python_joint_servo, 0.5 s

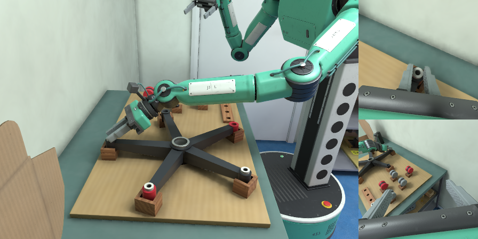R joints 12 29 22 140 -115 91 -9, 487 -301 342, 75 49 -45, 57 -82 6, 110. L joints 60 26 -65 52 22 -34 -130, 914 305 90, 84 6 -54, 7 -100 0, 21. Torso joints 665. Base. Camera 883 1048 537, -20 -85 -48, -97 23 1
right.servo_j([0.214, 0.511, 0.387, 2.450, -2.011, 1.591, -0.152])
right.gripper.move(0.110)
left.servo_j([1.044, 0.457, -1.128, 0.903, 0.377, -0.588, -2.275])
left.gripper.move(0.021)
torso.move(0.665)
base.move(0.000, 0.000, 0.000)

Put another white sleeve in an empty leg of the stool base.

right.servo_j([0.215, 0.512, 0.387, 2.451, -2.010, 1.592, -0.151])
left.servo_j([1.050, 0.465, -1.133, 0.920, 0.398, -0.609, -2.288])
left.gripper.move(0.033)
